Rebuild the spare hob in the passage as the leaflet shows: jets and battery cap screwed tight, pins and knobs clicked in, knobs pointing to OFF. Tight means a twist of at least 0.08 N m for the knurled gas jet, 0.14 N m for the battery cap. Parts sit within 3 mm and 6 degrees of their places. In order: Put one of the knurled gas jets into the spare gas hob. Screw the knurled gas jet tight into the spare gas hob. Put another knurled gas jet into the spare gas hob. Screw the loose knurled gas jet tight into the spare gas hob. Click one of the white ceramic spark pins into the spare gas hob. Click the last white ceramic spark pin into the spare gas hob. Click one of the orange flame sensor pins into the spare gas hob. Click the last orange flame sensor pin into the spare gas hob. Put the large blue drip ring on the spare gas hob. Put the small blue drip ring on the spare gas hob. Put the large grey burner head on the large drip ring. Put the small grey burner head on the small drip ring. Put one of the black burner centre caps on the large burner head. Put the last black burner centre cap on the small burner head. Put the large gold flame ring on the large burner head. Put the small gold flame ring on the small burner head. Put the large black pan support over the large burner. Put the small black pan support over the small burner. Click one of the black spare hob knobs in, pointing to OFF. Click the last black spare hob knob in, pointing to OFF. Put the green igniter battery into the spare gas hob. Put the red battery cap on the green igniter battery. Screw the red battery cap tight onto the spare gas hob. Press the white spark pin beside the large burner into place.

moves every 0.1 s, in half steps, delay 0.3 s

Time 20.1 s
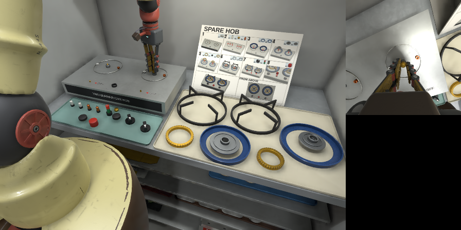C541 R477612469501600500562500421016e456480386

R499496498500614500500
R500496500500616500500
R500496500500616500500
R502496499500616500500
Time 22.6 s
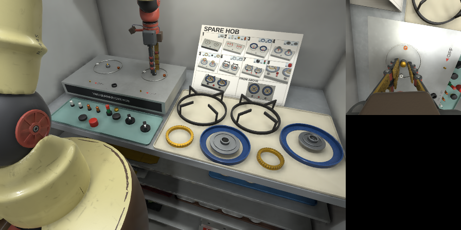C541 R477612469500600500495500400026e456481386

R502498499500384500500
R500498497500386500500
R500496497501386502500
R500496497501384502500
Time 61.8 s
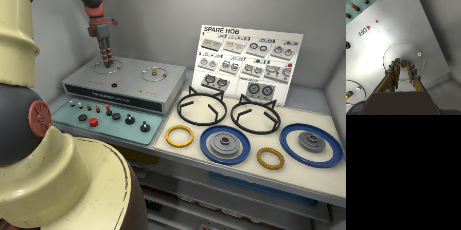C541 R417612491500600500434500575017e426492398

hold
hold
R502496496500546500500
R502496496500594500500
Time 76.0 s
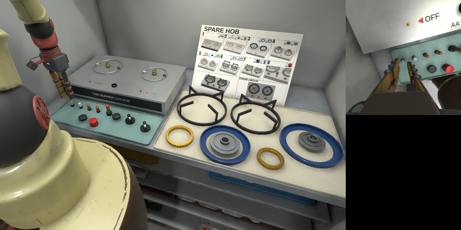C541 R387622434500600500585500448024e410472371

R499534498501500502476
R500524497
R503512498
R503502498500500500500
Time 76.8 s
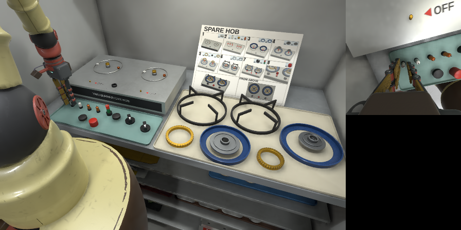C541 R386631434500600500585500448014e408477375

hold
R500488497
R500480497
R502476499
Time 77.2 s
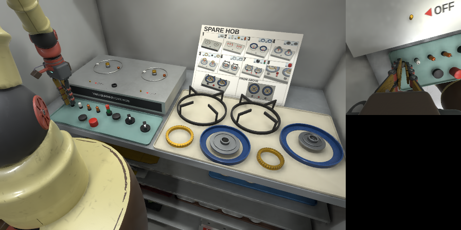C541 R386631434500600500585500448009e408477375

R500478497
hold
R502494499
hold
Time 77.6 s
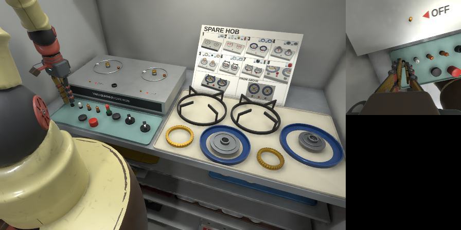C541 R386628434500600500585500448009e409476374

hold
R502482496
R502464496
R502440499
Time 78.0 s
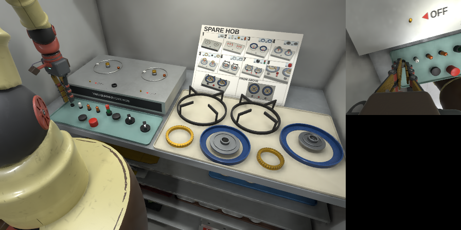C541 R386627434500600500585500448009e409475374

R504424509
R513424545
R523436579
R532460611
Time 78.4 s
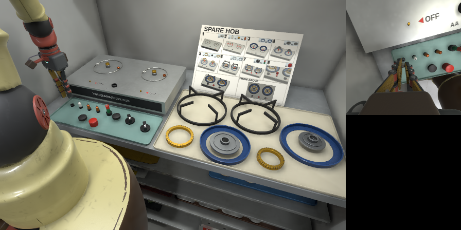C541 R386617435500600501585501448009e411469369

R535480626
R537490629
R538488626
R536486620
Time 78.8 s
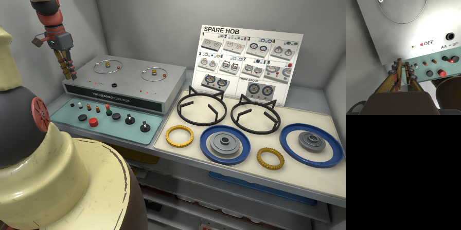C541 R391608452500600499585500448009e414470373

R536488613
R531490596
R524492577
R515494551503498500500
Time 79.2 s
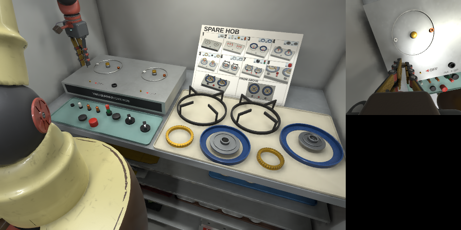C541 R398606479500600499585500448009e417482389

R508494528
R505494511
hold
hold
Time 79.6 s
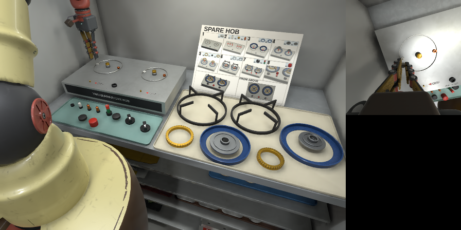C541 R403605495500600499586500448009e419494399

hold
hold
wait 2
R500508497
R502520499500502500500
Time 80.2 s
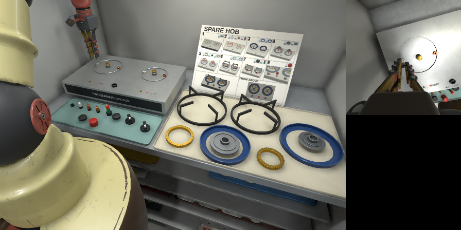C541 R403605496500600500586500448009e419494399

R500526497
R502520499
R502512496
R502506496
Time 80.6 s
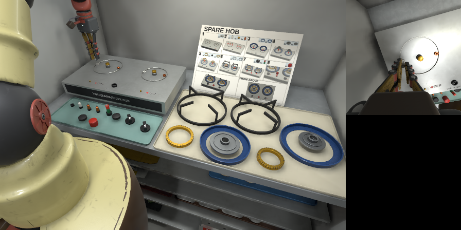C541 R403608496500600500585500448009e419496400

R500502497
R502506499
R502508499
R502510496
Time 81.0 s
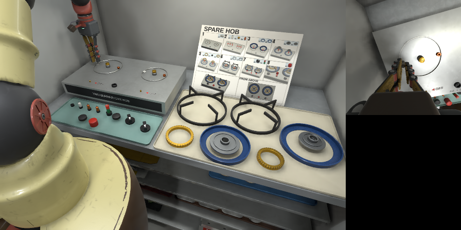C541 R403611496500600500585500448009e419498401

R502516496
R502518496
R502522496
R502520496
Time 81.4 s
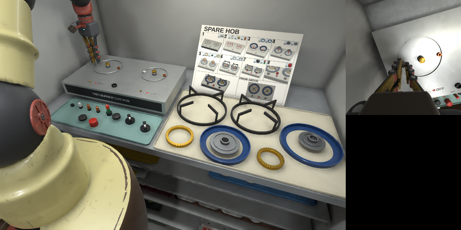C541 R403612496500600500585500448009e419498401

hold
hold
R500504497
R500492497
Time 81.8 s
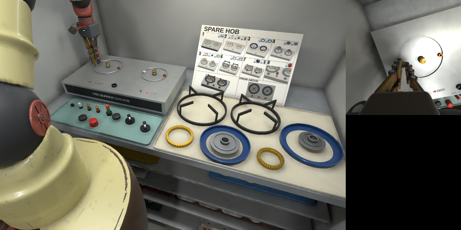C541 R403613496500600500585500448009e419499402

R500490497
hold
hold
R502488499503500500500
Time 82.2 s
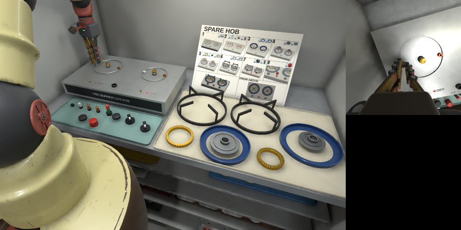C541 R403613496500600499585499448009e419499402

hold
R502486499
hold
hold
